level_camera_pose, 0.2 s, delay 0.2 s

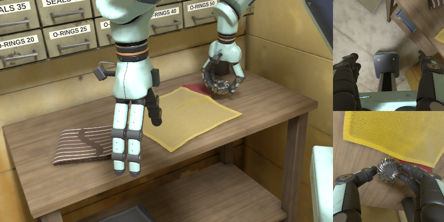R 161 548 1245, -6 98 17, -81 -15 57, 58, tips 0 -40 176, 15 42 178, -15 40 178. L -77 396 652, 0 100 0, 27 0 96, 152, tips 0 92 177, 15 -91 178, -15 -91 178. Camera 610, -3 46 89, 100 7 0
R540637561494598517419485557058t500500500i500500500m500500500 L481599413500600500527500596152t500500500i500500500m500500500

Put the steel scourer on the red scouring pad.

R533636571487596526408479532042t500508499i500493499m500495499
